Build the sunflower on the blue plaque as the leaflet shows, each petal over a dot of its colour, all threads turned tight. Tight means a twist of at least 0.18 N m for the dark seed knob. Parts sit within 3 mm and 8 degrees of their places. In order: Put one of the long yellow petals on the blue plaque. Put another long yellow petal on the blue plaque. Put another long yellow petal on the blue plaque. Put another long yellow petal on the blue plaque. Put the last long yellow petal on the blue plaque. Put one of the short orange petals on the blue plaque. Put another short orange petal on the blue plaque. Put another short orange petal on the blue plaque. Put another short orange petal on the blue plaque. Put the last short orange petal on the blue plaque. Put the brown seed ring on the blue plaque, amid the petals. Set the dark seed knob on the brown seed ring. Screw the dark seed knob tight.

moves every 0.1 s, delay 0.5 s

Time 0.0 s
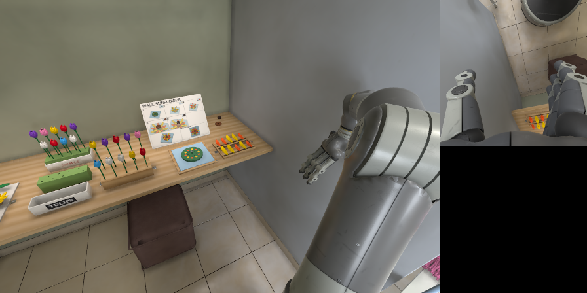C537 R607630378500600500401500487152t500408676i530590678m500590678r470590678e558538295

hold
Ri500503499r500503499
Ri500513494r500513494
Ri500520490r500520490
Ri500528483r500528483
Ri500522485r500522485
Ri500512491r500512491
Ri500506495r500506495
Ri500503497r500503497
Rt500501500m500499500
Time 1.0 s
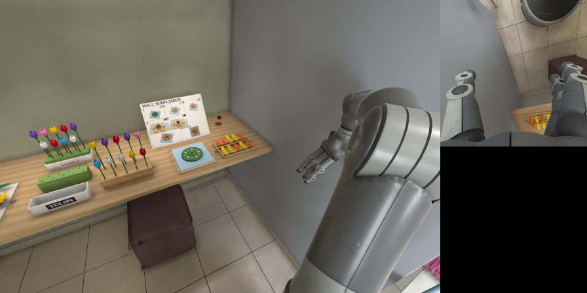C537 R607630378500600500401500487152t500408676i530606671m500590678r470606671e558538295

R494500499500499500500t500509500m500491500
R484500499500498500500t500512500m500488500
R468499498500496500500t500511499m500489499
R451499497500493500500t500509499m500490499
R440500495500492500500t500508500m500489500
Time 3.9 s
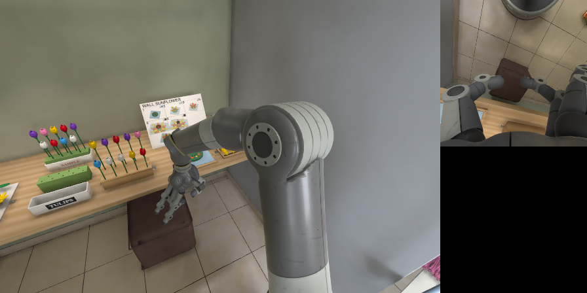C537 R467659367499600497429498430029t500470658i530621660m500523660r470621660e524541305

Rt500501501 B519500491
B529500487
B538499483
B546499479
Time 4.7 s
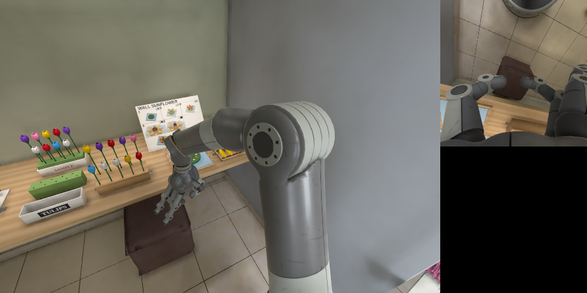C537 R467659368498600498429498429024t500475658i530620661m500522660r470620661e525541305

B567498472
B567498472
B566498472
B563498473
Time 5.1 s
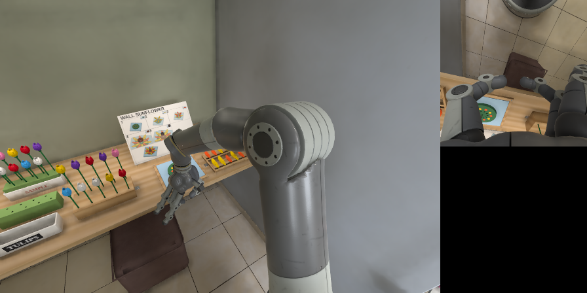C537 R467659368498600498429497429024t500475658i530620661m500522660r470620661e525541305

B558498475
B553499478
B546499482
R499500499 B538499484
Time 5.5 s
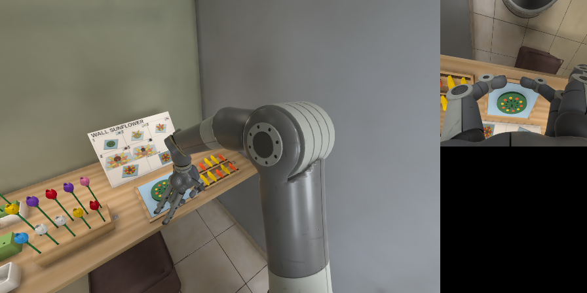C537 R467659368498600498429497429024t500475658i530620661m500522660r470620661e525541309

B529499487
B520500492
R500499499 B511500496
hold
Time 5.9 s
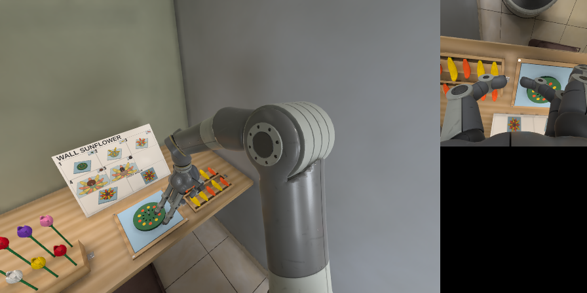C537 R467659368498600498429497429024t500475658i530620661m500522660r470620661e525541305

hold
hold
hold
hold
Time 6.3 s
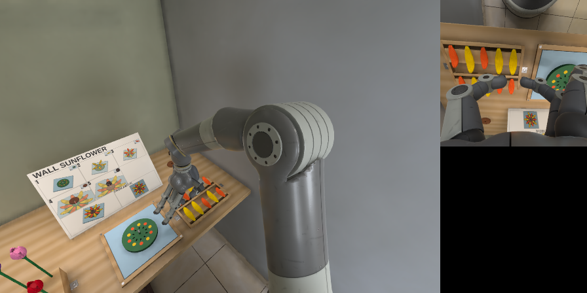C537 R466660367498600498429497429024t500475658i530620661m500522660r470620661e525541305

hold
hold
R500504499t500497500m500504500
R499509497500501500500
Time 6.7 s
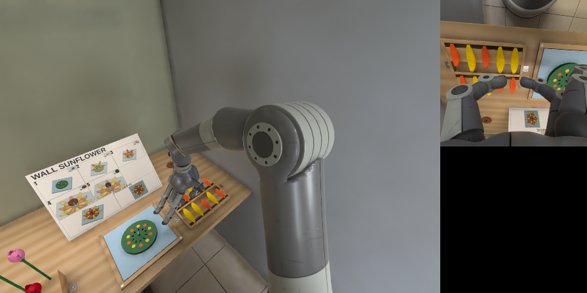C537 R466659368498600498429497429024t500475658i530620661m500522660r470620661e525541305

R499517495t500497500
R499524495500501500500
R499531497
R499534499
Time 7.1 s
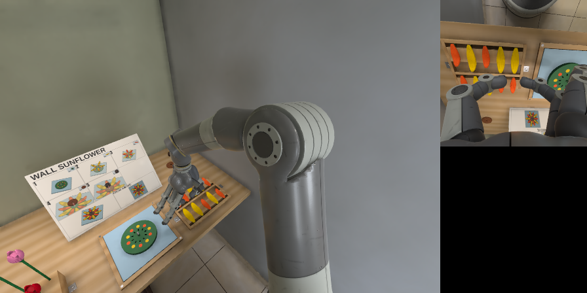C537 R466660368498600498429497429024t500475658i530620661m500522660r470620661e525541305

R500531499
R501525499
R501517500
R500510500
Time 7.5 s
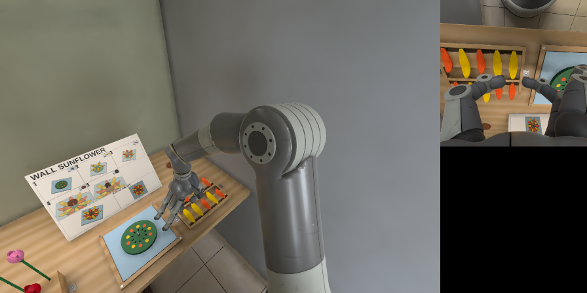C537 R466668366498600498428497431030t500472658i530620661m500526660r470620661e523542308

R500505500
R500503500
hold
R500501500
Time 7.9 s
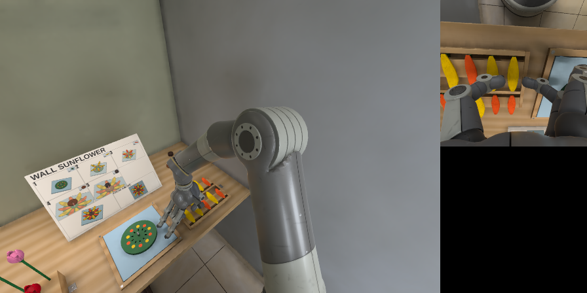C537 R466681365498600498428497431031t500472658i530620661m500526660r470620661e521547314

hold
hold
hold
R500503499t500507500m500495500
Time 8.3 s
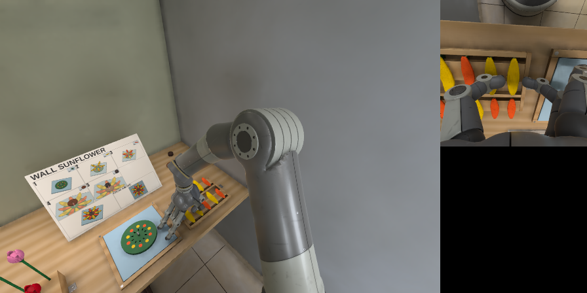C537 R466684366498600498428497430031t500472658i530620661m500526660r470620661e520548316

R500506499
R500505499m500495500
R500503499m500495500
Rm500496500
Rt500499499m500495498
R500497499t500505496i500501499m500487493r500501499
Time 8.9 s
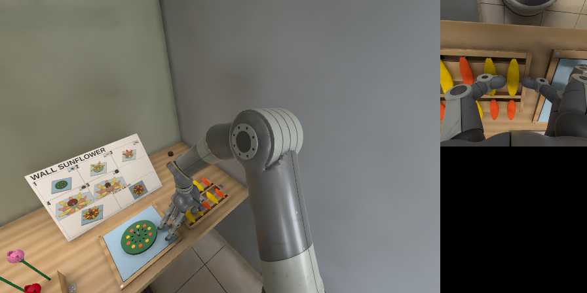C537 R466684365498600498428497430029t500473658i530620661m500525660r470620661e520548317

R500491499t500510493i500497502m500480488r500497502
R499480499500499500500i500494505m500482490r500494505
R496473498500498500500t500513494i500494504m500482491r500494504
R483473493500492501500t500512495i500496503m500485493r500496503
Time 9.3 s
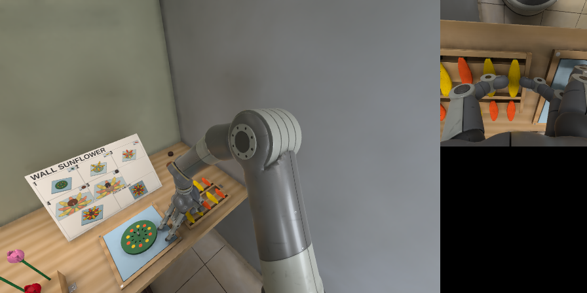C537 R466685365498600499428498430019t500479658i530620661m500521660r470620661e520549317

R468477487500486501500t500510496i500497502m500488495r500497502
R453486481500480501500t500507496i500495503m500490496r500495503
R443494477500475502500t500505497i500497502m500493497r500497502
R440499476500474503500t500503498i500497502m500496498r500497502
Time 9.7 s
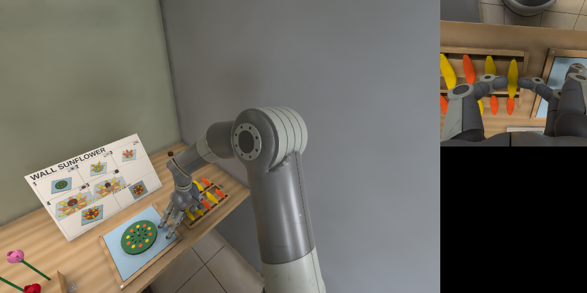C537 R465679365498600498429498430015t500478657i530613667m500516658r470613667e521547314

R440500476501474503500t500502499i500496502m500498499r500497502
R440500475501473503500t500501499i500499500m500499500r500499500
R440501475501474504500t500500499i500502498r500503498
R446504478501476504500i500503498m500500499r500505496
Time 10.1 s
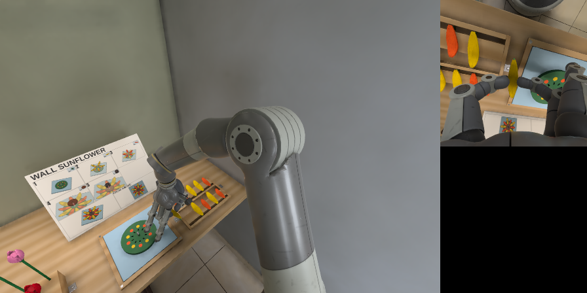C537 R449671358496600498449497414013t500480658i530607671m500516659r470607671e518545311

R454507481502480503500i500504497m500500499
R470511488501487502500t500501500i500506496m500499500r500505496
R486514494500494502500t500503500m500497500
R496512499500498502500t500504499i500499500m500495499r500498501
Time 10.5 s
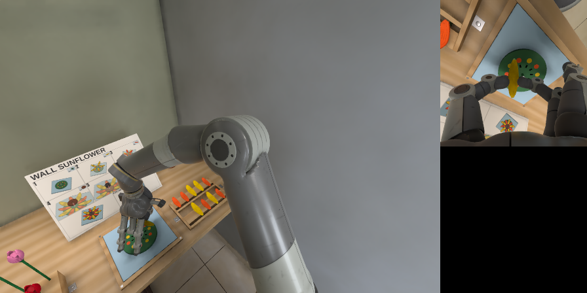C537 R422671347494600497487496401014t500480657i530604672m500517660r470605672e507552316

R500507500i500493504r500492505
R500504500t500502499m500496498
R501503501i500498502r500497502
Rt500501499i500503499m500497498r500503498
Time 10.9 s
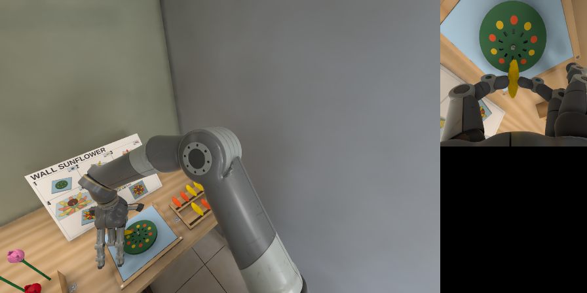C537 R405675340492600496514497401015t500479657i530610668m500518660r470611667e496560319

Ri500506496m500497499r500507496
Ri500507495m500498499r500508495
R500500500t500501500i500508495r500508495
Ri500507495r500507495
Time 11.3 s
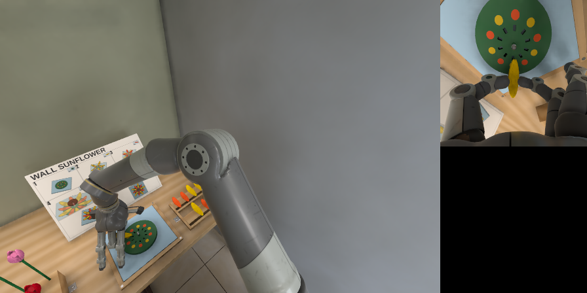C537 R404678340491599496515498401015t500480658i530605671m500518661r470605671e495561321

Ri500505496r500506496
Ri500505496r500504496
Rr500503497
Ri500508494r500503498
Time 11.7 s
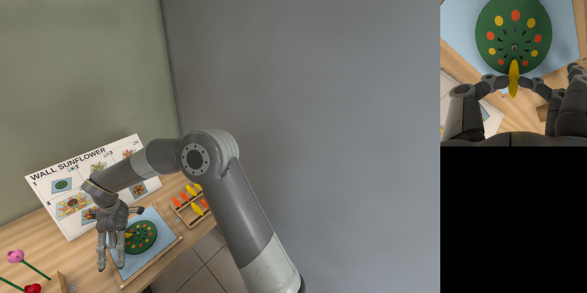C537 R404678340490599496514498401015t500480658i530612667m500518661r470612667e495562321

R500500501501500498500r500503498
R500500501501500497500
R499501500t500501499i500501499
R500501500r500501499
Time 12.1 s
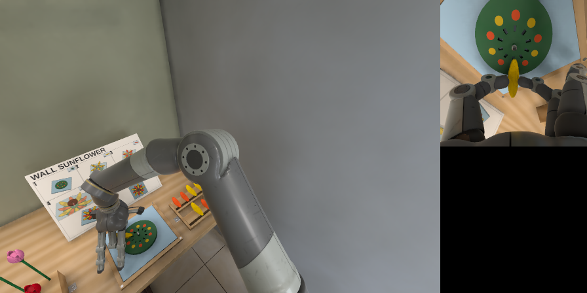C537 R404678340490599496514498401015t500479658i530617664m500518661r470618662e495562321

R501501500
R500502500
R500503500
R500503500i500499501r500499501
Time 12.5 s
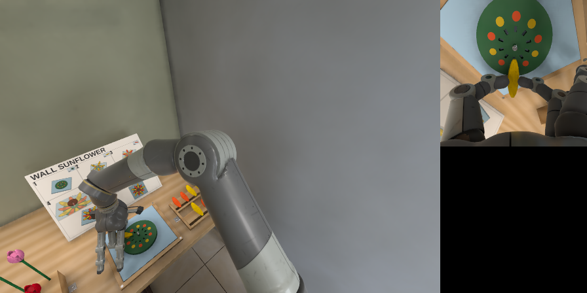C537 R404678340493600497514498401016t500479658i530622659m500518661r470622660e494562320

R500502500i500498501r500498502
R500502500i500498502r500497502
R500503500i500498502r500499501
R501503500t500502499i500498502
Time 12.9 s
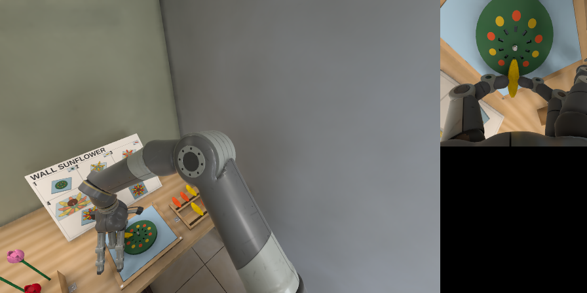C537 R404679340493600497514498401016t500479658i530622659m500518661r470623659e493562320

R501502500i500499500r500498502
R500501500i500501499r500499501
R500501500i500499500
Ri500498502
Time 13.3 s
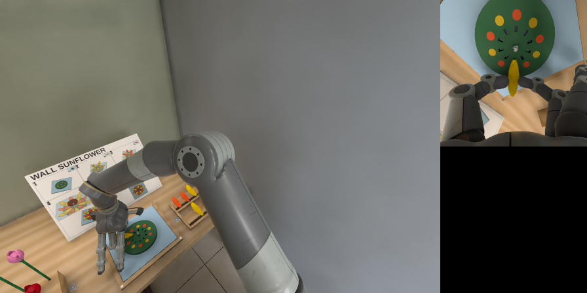C537 R404680340493600497514498401016t500479658i530621660m500518661r470620661e493563321

hold
hold
Rt500501499i500499500m500499499
Rt500499500i500501499m500499500
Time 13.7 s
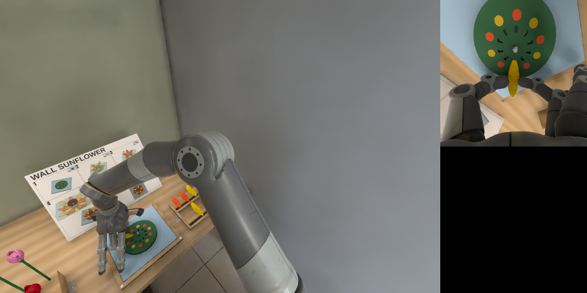C537 R404681340493600497514498401016t500479658i530620661m500518661r470620662e492563321

Rt500498500m500502500
Rt500497500m500503500
Rt500494500i500502499m500507500r500501499
Rt500494500i500503497m500507500r500503497
Ri500504496m500505499r500504497
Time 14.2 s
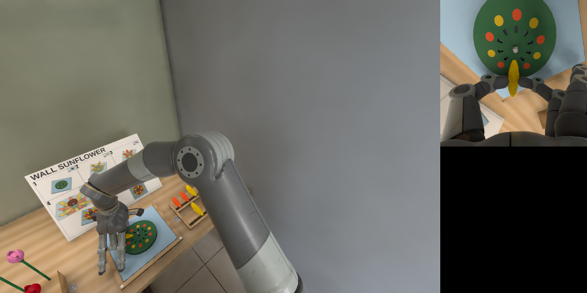C537 R404681340493600497514498401016t500479658i530617663m500518661r470620661e492563321

Rr500505496
Rt500499500i500503497
Rr500502498
Ri500502499
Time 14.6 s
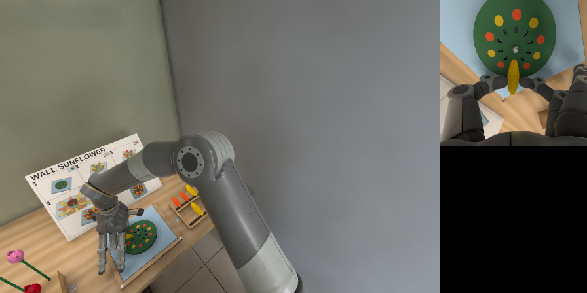C537 R404681340493600497514498401022t500476658i530619662m500521661r470620661e492563321

Rr500502498
R500497500r500503497
R500493500
R501487501500501500500
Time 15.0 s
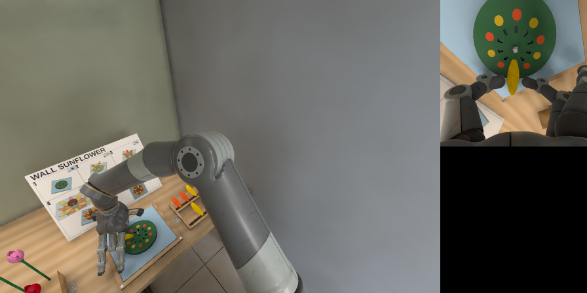C537 R404681340493600497514498401031t500472658i530623658m500526660r470623658e492563321

R503480501r500504496
R511480505500504500500
R523486510499509499500
R537493517499514499500
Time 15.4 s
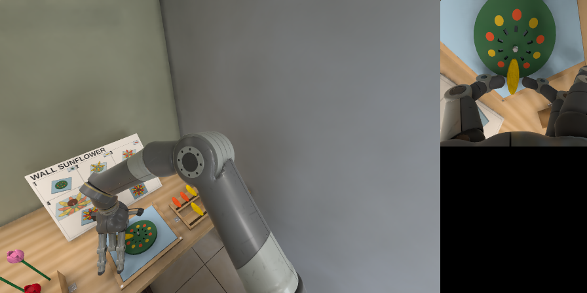C537 R404680340493600497514498401031t500471658i530625656m500526660r470622659e492563321

R549498523499519498500
R555499526499521498500
R557500527499522498500
R557500527499522498500
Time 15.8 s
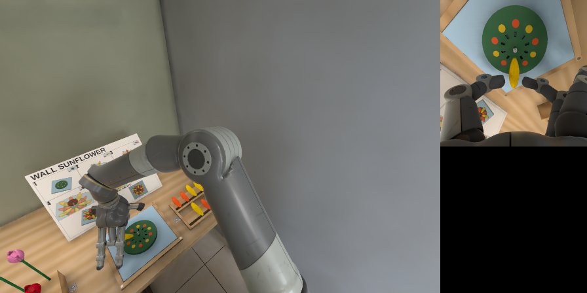C537 R408673342493600497509498400031t500471658i530625657m500526660r470622659e496559319

R557500527499522498500
R557502527499522498500
R557505526499521498500
R553509525499520498500
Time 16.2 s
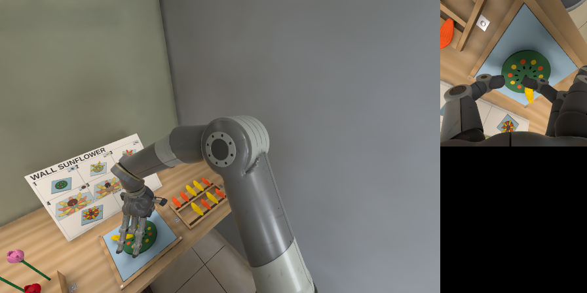C537 R429672352494600498480497402031t500471658i530625657m500526660r470622659e507552317

R547515523500518498500
R535518517500514498500
R520518509500508499500
R508515504500503499500
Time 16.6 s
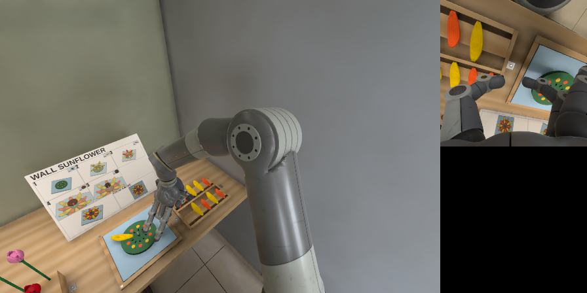C537 R455672364496600498448496414031t500471658i530625657m500526660r470622659e519547314

R502510501
R500505500
R500503499
R500502500
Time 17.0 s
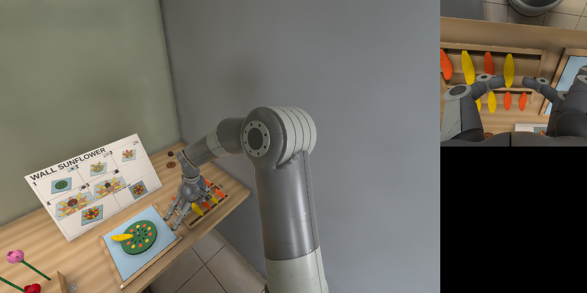C537 R473679373497600498429497430031t500471658i530625657m500526660r470622659e525547316

hold
hold
hold
R500503500500499500500t500505500m500495500r500503497
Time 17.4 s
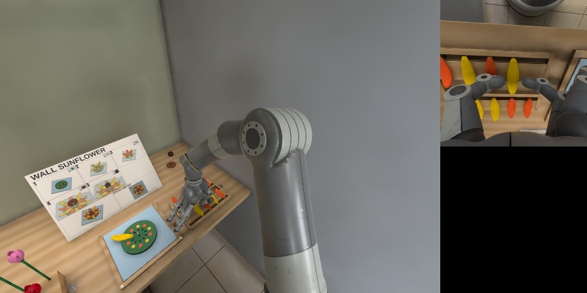C537 R474683373498600498428497430031t500471658i530625657m500526660r470622659e525549319

R500506499
R500506499m500495500
Rt500503500m500495500
Rm500496500
R500501500t500502501
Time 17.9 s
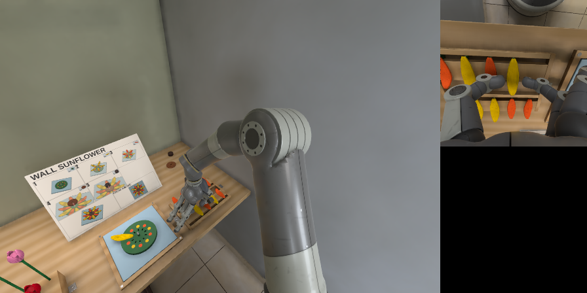C537 R474684374498600498428497430031t500472658i530625657m500526660r470622659e525549319

R500497500t500500499i500499501m500496498r500503497
R500491500t500506496i500496503m500487493r500499500
R499481500t500511493i500492507m500480488r500496503
R498474498500503500500t500511494i500492506m500482490r500494505
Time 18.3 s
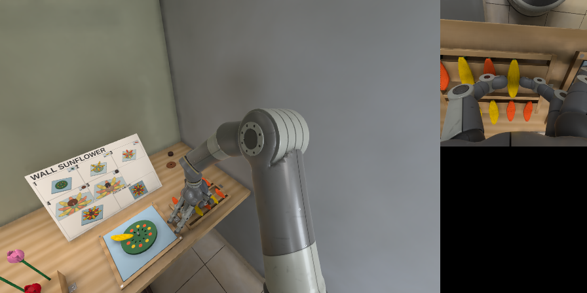C537 R474685373498600498429498430020t500477657i530625657m500520660r470621660e524550320

R494473495499513500500t500512494i500492506m500482491r500495504
R488476490499524499500t500511495i500492506m500486494r500496503
R483485486499535499500t500509496i500492505m500490496r500496502
R479494483498543499500t500506497i500492505m500494498r500497502
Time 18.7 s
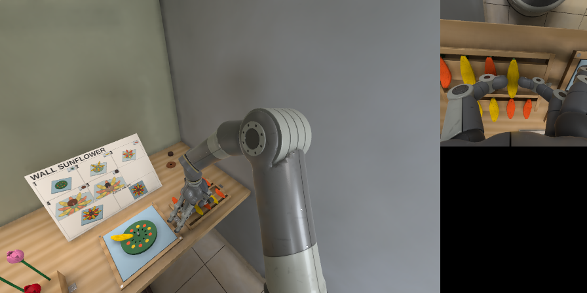C537 R474683373498600498429498430018t500477658i530623658m500518659r470620661e525549319

R478498482498545498500t500503498i500492505m500497499r500498501
R477499483498545498500t500502498i500492505m500498499r500495503
R477500482498546498500t500501499m500500499r500497501
R478500482498546498500i500499500m500501500r500500499
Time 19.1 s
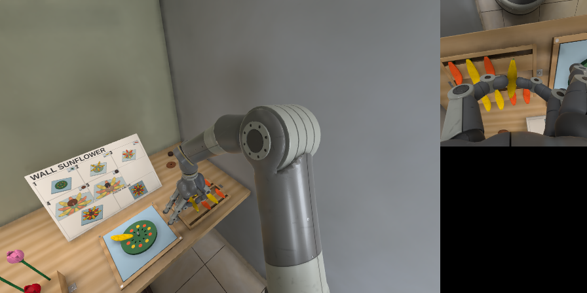C537 R470671370498600498413498451013t500478658i530613667m500515659r470611668e524545312

R478500482499546498500t500500499i500505496
R478500481499546498500t500501500i500510494m500499501r500506496
R478500482499546498500i500511494r500507496
R478500482499546498500m500497499
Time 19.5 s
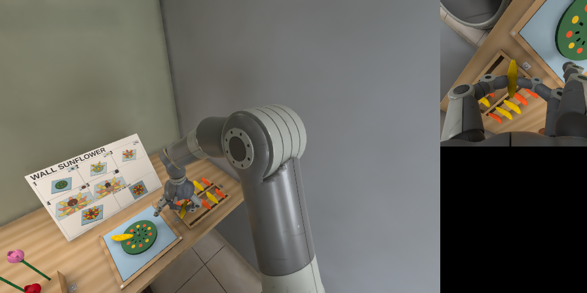C537 R460671363499600496402500518014t500479657i530603673m500516660r470606671e517543307

R478500482499546497500i500503497r500504498
R477500482499546497500i500506495r500503498
R477500482499546498500i500506495m500498499r500503497
R478500482499546497500i500504497r500505496
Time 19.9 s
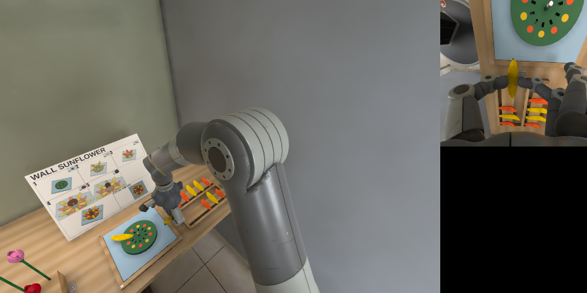C537 R450671354499600495438504578014t500479657i530608669m500517660r470609669e509543303

R478500482499546497500i500502498
R477500482499545497500i500502498
R478500481499545497500r500502498
R478500482499546496500i500502498m500499500
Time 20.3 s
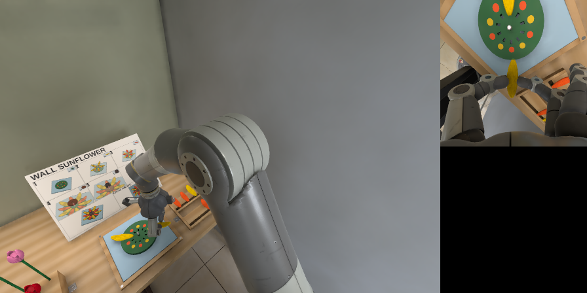C537 R440671346500600494504506600014t500478658i530616664m500516660r470615665e502544298

R478500482499546496500i500502499
R478501482499545496500i500502499r500502499
R480504484500541496500
R484508487500534497500i500501499m500498499
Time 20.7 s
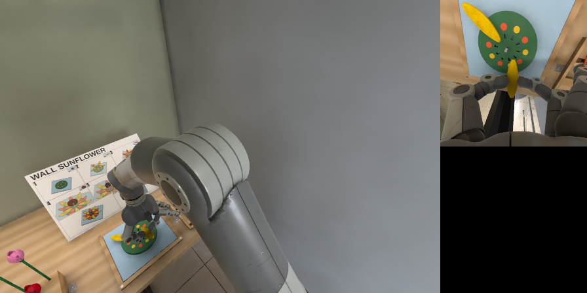C537 R432671339500600493562506579015t500478658i530619662m500516660r470620661e494545293

R490513492500521499500
R496514497500509500500
R499510499500503500500r500501499
R500506500500502500500
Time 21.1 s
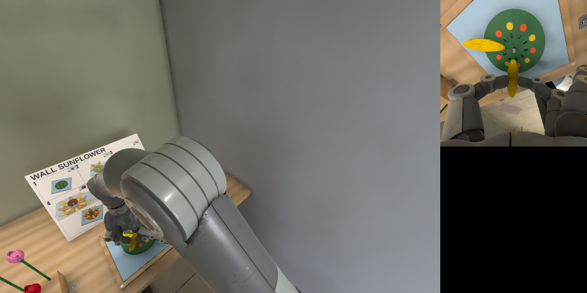C537 R421671330501600491599500512015t500478658i530622659m500517661r470622659e487547287

R501503500
R501502500
R500501500
R500501500
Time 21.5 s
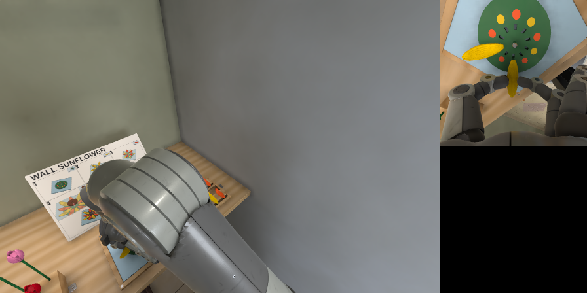C537 R417676327500600490599498484015t500478658i530621660m500517661r470622659e481550285

hold
hold
hold
R500500501
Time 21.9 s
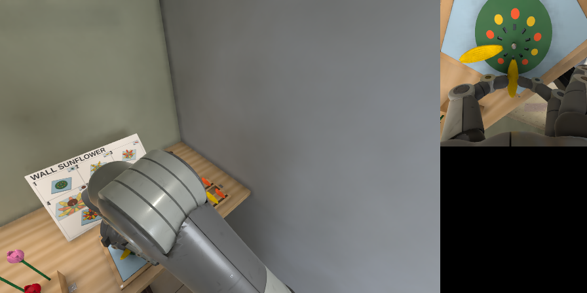C537 R417678327500600490598498483015t500478658i530621660m500517661r470623659e480551285

R500500502
hold
R501501501
R501502500
R500502500
R500502500
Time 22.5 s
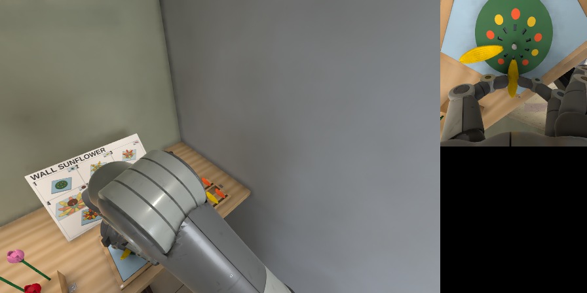C537 R417678327500600491598498483016t500478658i530621660m500517661r470623658e480551285

R500502500
R500503499
R500503499
R500503500
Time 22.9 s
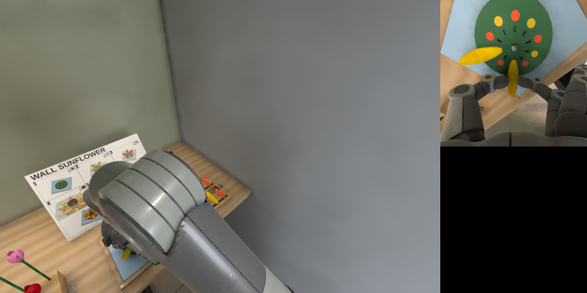C537 R417679328500600490598498483016t500478658i530621660m500517661r470623658e480551286

R501502500
R501502500
R500502500
hold
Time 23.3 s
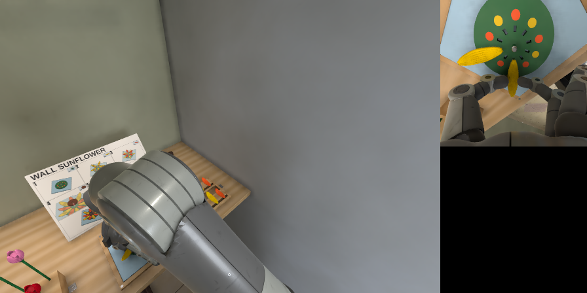C537 R417680328500600490598498483016t500478658i530621660m500517661r470623658e479551286

hold
hold
Rt500501500i500502498m500498499
Ri500501499m500499500
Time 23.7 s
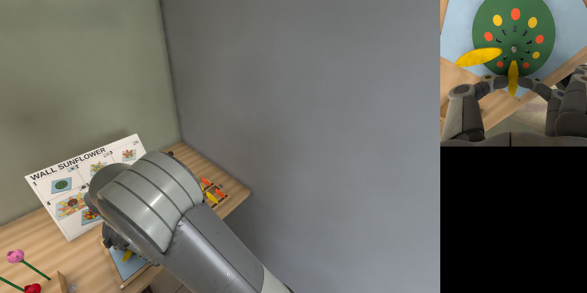C537 R417681328500600491598498483016t500478658i530621660m500517661r470623658e479552286

Rt500499500i500501500m500501500
Rt500498500i500501499m500503500
Rt500496500m500504500
Rt500492500i500502498m500509500r500501499
Rt500495499i500503497m500507499
Rt500497500i500503497
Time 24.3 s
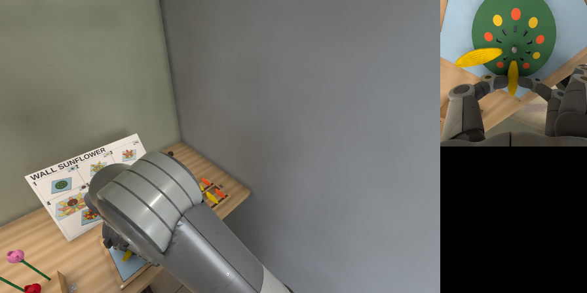C537 R417681328500600491598498483016t500478658i530620661m500517661r470623658e479552286

Rt500499500r500501499
Ri500502499
hold
hold
